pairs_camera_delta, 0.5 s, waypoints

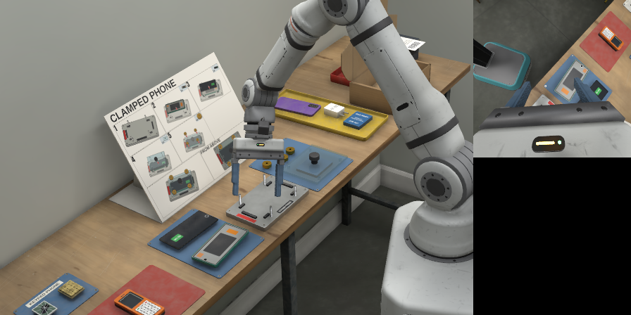R 46 77 1813, -3 100 2, -98 -3 -18, 88. Base. Camera 1175, -7 -84 -53

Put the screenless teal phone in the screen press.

position x=-71 y=+59 z=+19 rotation rx=-11.4 ry=+29.6 rz=+12.0 | base forward=+0 left=+0 turn_left=+0.0
